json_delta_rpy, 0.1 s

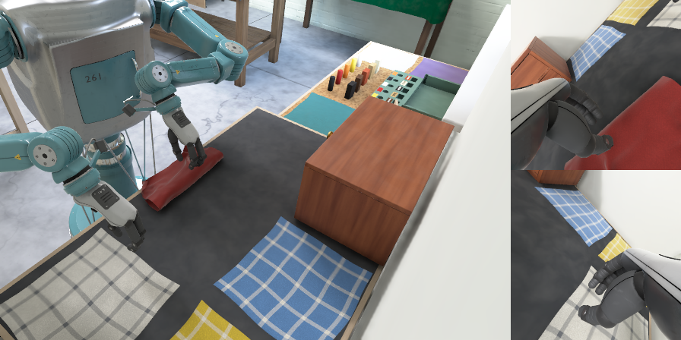R 625 -250 78, 0 0 -100, 98 22 0, 30, tips 15 24 124, 21 69 125, 4 69 125. L 511 -3 70, 0 0 -100, -99 -13 0, 30, tips 15 -24 124, 21 -69 125, 4 -69 125. Base. Camera 1104 -426 687, -48 57 -67, 73 68 6

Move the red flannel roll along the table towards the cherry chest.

{"right": {"grip": 0.32}, "left": {"position": {"x": 0.0, "y": 0.0, "z": -0.9}, "grip": 0.40, "thumb": {"thumb_x": 0.3, "thumb_y": 5.2, "thumb_z": 0.1}, "index": {"index_x": 0.0, "index_y": -4.6, "index_z": 0.0}, "middle": {"middle_x": 0.0, "middle_y": -4.5, "middle_z": 0.0}}}
